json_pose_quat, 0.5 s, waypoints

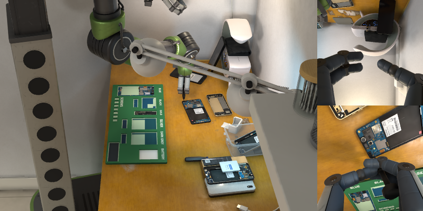R 392 2 47, -2 -2 -100, -42 -91 3, 0, tips 0 4 125, 12 -2 128, -12 3 128. L 438 165 303, 71 -29 -64, 35 94 -4, 24, tips 0 21 130, 12 -20 130, -12 -20 130. Base. Camera -116 -1398 1054, 23 78 -58, 96 -28 0
{"right": {"position": [0.392, 0.002, 0.047], "rotation": [0.012, 0.977, -0.213, -0.008], "gripper": 0.000, "thumb": [0.000, 0.004, 0.125], "index": [0.012, -0.002, 0.128], "middle": [-0.012, 0.003, 0.128]}, "left": {"position": [0.438, 0.165, 0.303], "rotation": [0.416, 0.154, 0.892, -0.092], "gripper": 0.024, "thumb": [0.000, 0.021, 0.130], "index": [0.012, -0.020, 0.130], "middle": [-0.012, -0.020, 0.130]}, "base": [0.000, 0.000, 0.000]}

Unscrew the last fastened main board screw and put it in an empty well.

{"right": {"position": [0.381, 0.001, 0.046], "rotation": [0.011, 0.912, 0.409, -0.002], "thumb": [0.000, 0.018, 0.112], "index": [0.012, -0.016, 0.118], "middle": [-0.012, -0.009, 0.120]}, "left": {"position": [0.438, 0.165, 0.302], "index": [0.012, -0.020, 0.131]}}
